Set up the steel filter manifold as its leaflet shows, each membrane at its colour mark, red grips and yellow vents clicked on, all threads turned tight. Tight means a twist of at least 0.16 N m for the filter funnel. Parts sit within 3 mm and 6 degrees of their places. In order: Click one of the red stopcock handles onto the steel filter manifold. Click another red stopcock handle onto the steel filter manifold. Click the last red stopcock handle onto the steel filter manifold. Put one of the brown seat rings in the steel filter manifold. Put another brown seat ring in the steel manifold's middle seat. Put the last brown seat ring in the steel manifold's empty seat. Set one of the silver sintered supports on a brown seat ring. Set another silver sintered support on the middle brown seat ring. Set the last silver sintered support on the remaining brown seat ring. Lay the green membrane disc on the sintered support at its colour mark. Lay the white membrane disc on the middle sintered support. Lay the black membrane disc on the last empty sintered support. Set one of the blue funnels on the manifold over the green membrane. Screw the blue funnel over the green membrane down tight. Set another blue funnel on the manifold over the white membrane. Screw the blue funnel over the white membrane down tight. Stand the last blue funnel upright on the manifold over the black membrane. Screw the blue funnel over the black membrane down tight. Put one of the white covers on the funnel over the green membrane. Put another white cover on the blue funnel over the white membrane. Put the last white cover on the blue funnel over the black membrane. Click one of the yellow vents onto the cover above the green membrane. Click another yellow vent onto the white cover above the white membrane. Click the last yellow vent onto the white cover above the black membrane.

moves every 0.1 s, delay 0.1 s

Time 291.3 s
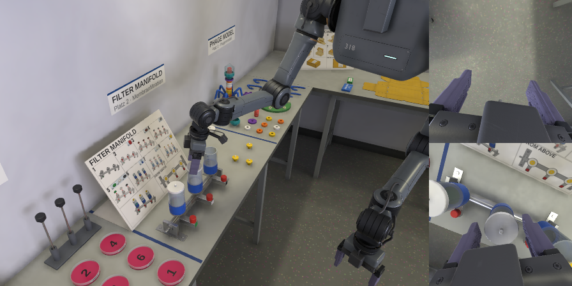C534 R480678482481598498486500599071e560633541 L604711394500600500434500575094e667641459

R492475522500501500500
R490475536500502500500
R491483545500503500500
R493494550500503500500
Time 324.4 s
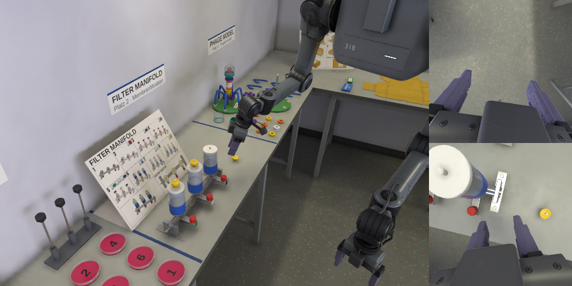C534 R517690523470596502506500600043e595636588 L604711394500600500434500575094e666641459

R513532540500505500500e533493507
R509531540500504500500e529494503
R505526536500503500500e523496497
R502521529500503500500e517497494
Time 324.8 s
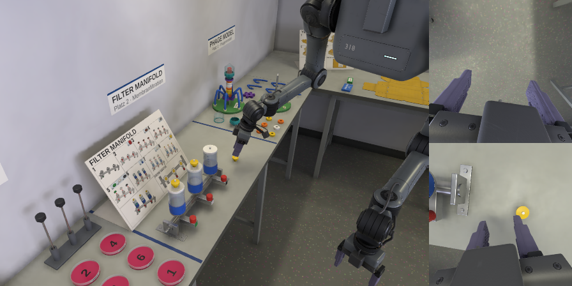C534 R523704541471596504513500599043e611633591 L604711394500600500434500575094e667641459

R500514520e509499496
R499508512e504500498
R499503506e502500499
Re500499500
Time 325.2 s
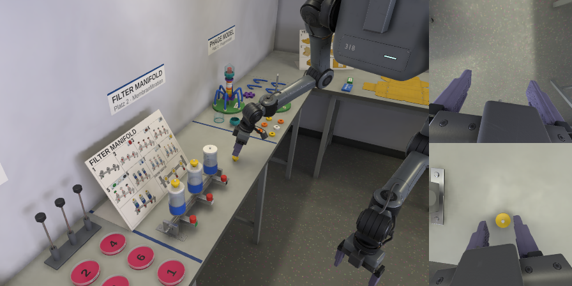C534 R523711551471596504516500599043e616632589 L604711395500600500434500575094e667641459

R500500500
hold
R500501500
R500507500
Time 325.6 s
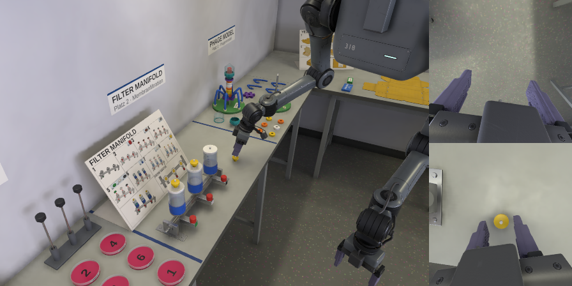C534 R523711551471596504516500599043e616632589 L604711395500600500434500575094e666641459

R499514500
R500518500
R500518499
R500514500
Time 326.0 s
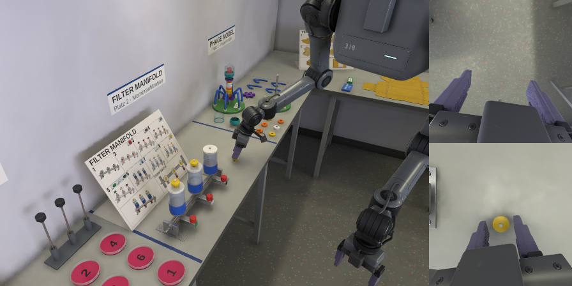C534 R523716551471596504516500599043e614633588 L604711394500600500434500575094e666641459

R500508500
R500503500
hold
R500500500500501500475
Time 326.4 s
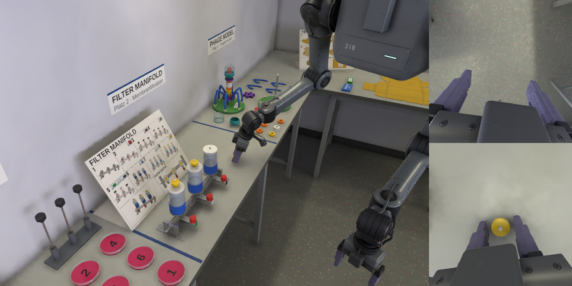C534 R523720551471596505516500599043e613633588 L604711394500600500434500575094e666641459

hold
hold
hold
hold
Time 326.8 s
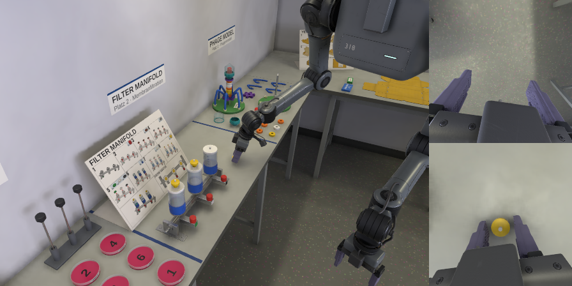C534 R523720551471596505517500599043e613633588 L604711394500600500434500575094e666641459

hold
hold
hold
R500496500
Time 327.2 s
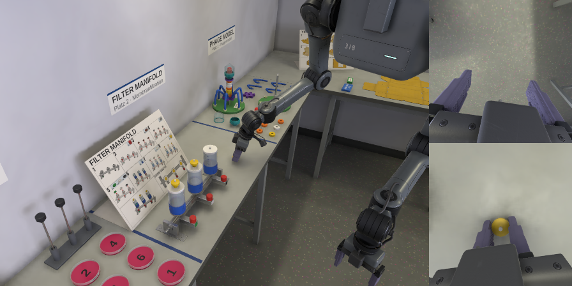C534 R523720551471596505517500599028e613633588 L604711394500600500434500575094e666641459

R499489499
R497476495
R493464490
R489459485
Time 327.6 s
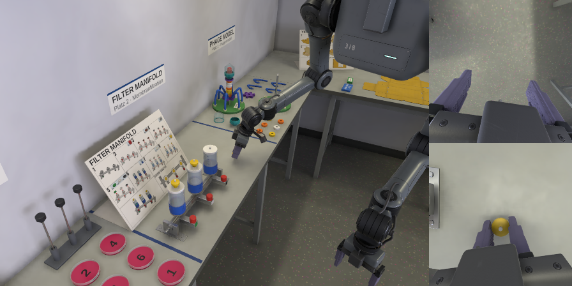C534 R522715550471596505517500599028e614633588 L604711395500600500434500575094e666641459

R486458481
R484459478
R483460476
R481462475
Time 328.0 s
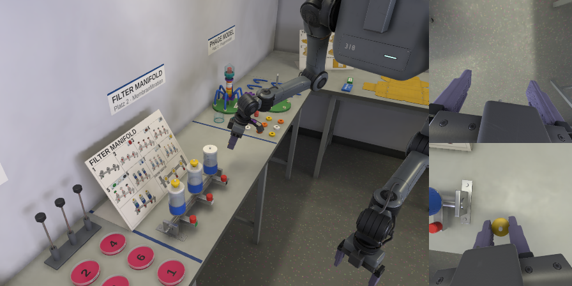C534 R517696542471596505517500599028e609634587 L604711395500600500434500575094e666641459

R480464473
R479465471
R479467470
R478471468
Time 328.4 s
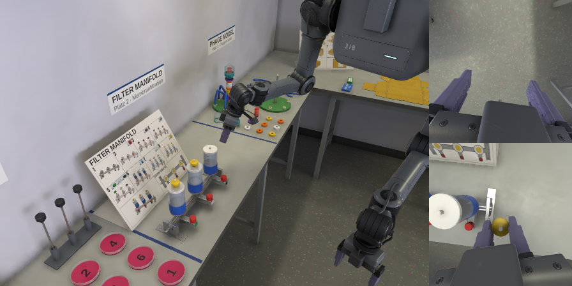C534 R508680530471596505517500599028e595637583 L604711395500600500434500575094e667641459

R477475467
R478482469
R481491474
R487498482
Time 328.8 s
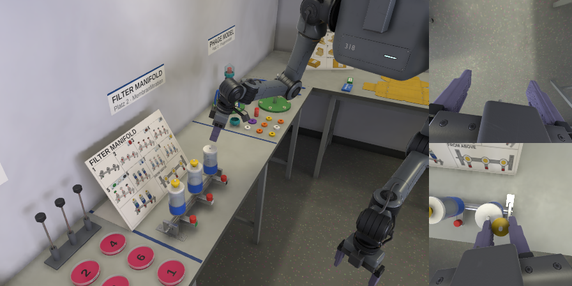C534 R498668514471596505517500599028e578639573 L604711394500600500434500575094e667641459

R493502489
R497502495
hold
hold
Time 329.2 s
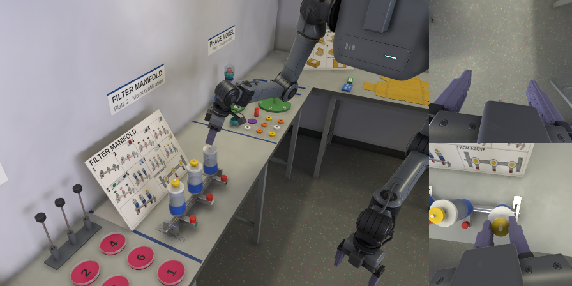C534 R495668510471596505517500599028e573638569 L604711394500600500434500575094e667641459

hold
R500504500
R500509500
R501511500
R500510501
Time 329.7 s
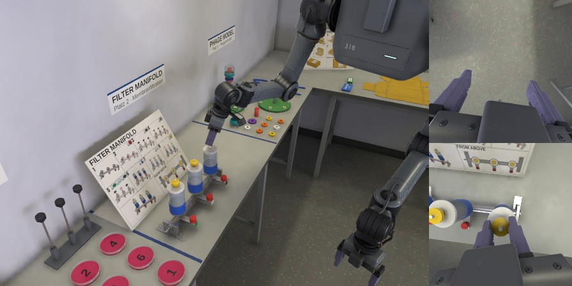C534 R495670510471596505517500599028e574638569 L604711394500600500434500575094e666641459

R500507500
R500505500
hold
hold
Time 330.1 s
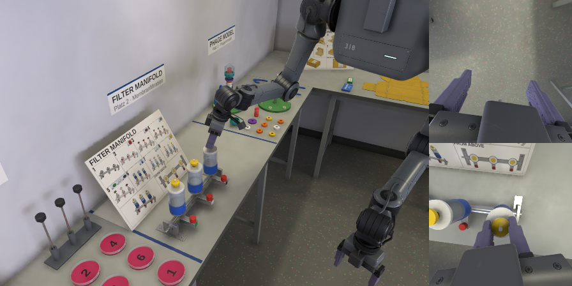C534 R495674510471596505517500599028e575638569 L604711394500600500434500575094e666641459

hold
R500505500
R500510500
R500512500
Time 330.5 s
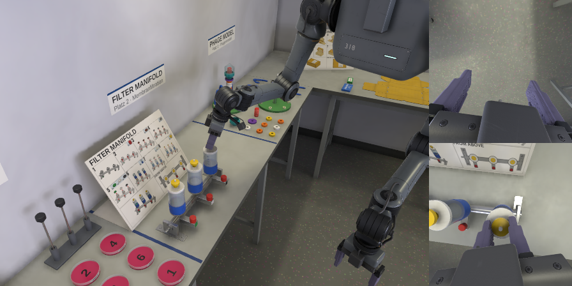C534 R495674510471596505517500599028e575638570 L604711394500600500434500575094e666641459

R500516500
R500518501
R501518501
hold
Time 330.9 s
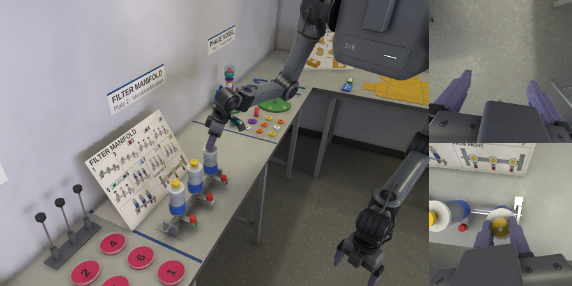C534 R495675510470595505517500599028e575638570 L604711395500600500434500575094e666640459

hold
R501512500
R501506500
R501501500
R501496500
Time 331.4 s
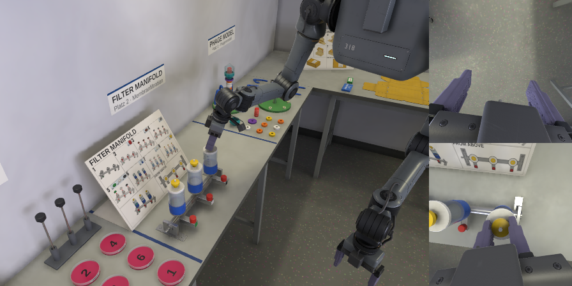C534 R495675510470595505517500599028e574638570 L604711395500600500434500575094e666641459

hold
R500498500
hold
hold
R500502500
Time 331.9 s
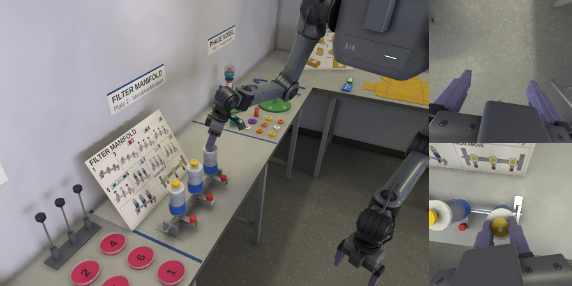C534 R495674510471596505517500599028e575639569 L604711394500600500434500575094e667641459

R500504500501500500515
R500503500
hold
hold
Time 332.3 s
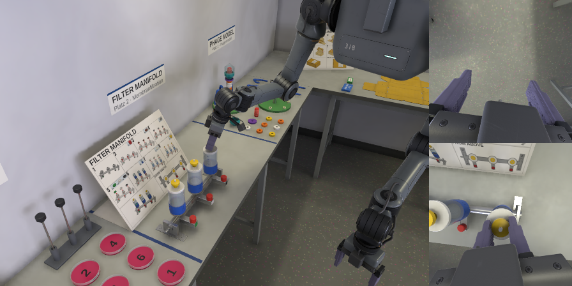C534 R495675510471595506517499599028e574638570 L604711394500600500434500575094e666641459

hold
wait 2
R500497500
R501492501
R504482502
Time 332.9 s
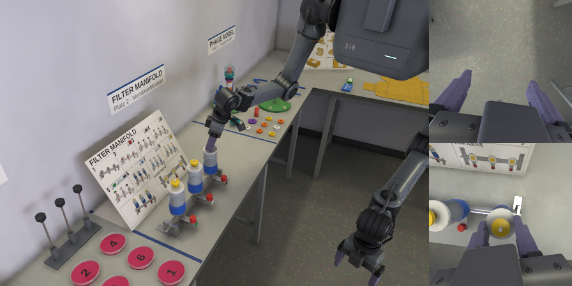C534 R495675510471596506517499599043e574638570 L604711394500600500434500575094e666641459

R509474504
R518473509
R525477513e516501513
R527484514e518501514
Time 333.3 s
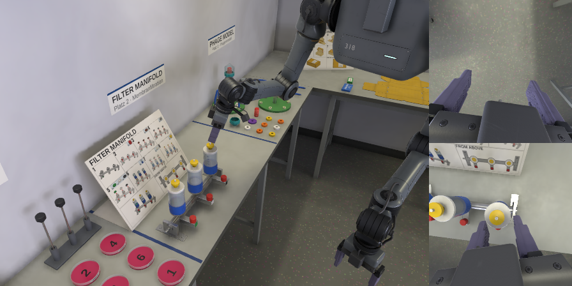C534 R499664512471595505517500599043e575638572 L604711394500600500434500575094e666641459

R524489511e515500515
R516494508e510499512
R510498505e506499508
R505500502e503500504
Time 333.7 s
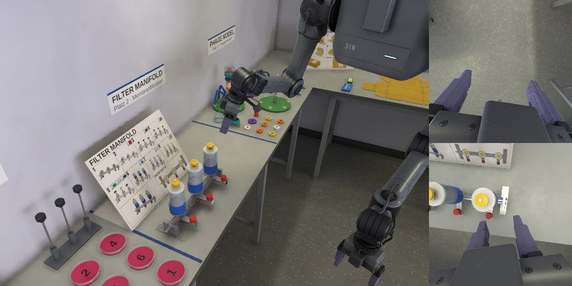C534 R509659517471595505517500599043e581638578 L604711395500600500434500575094e666641459

Re501500501
hold
hold
hold
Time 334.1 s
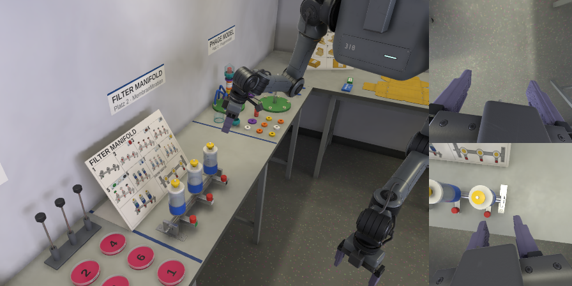C534 R510659518471595506517499599043e582638579 L604711394500600500434500575094e666641459

hold
hold
hold
hold
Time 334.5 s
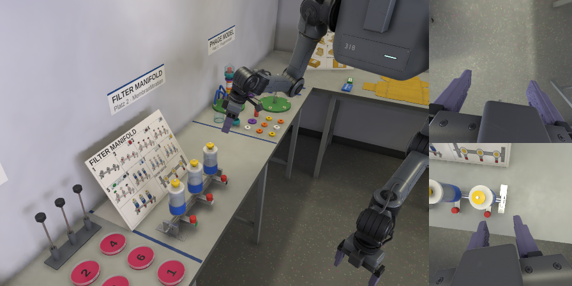C534 R510659518471595506517499599043e582638579 L604711394500600500434500575094e666641459

hold
hold
hold
hold
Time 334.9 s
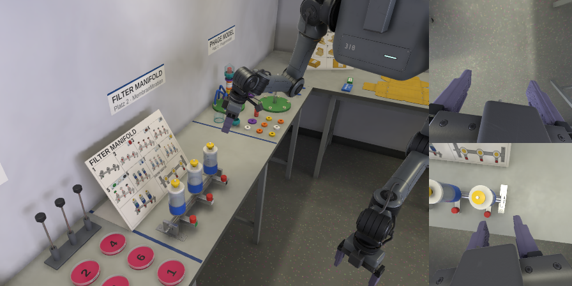C534 R510659518471595506517499599043e582638579 L604711394500600500434500575094e666641459

done
